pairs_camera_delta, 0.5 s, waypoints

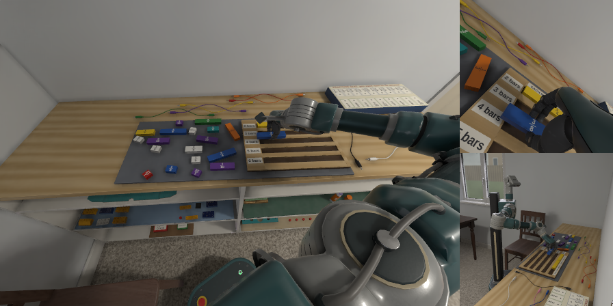R 166 -76 659, -1 56 83, -4 -83 56, 21, tips 15 30 124, 24 66 125, 6 66 125, -10 43 56, -22 42 51. Base. Head -32 52. Camera 538, 0 -61 -79

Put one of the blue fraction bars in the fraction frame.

position x=+19 y=+8 z=+5 rotation rx=-0.2 ry=+0.1 rz=+0.0 grip=-15 thumb thumb_x=+1 thumb_y=+19 thumb_z=-6 index index_x=-1 index_y=-10 index_z=-3 middle middle_x=+0 middle_y=-9 middle_z=-4 ring ring_x=+0 ring_y=+0 ring_z=+0 little little_x=+1 little_y=+0 little_z=+0 | base forward=+0 left=+0 turn_left=+0.0
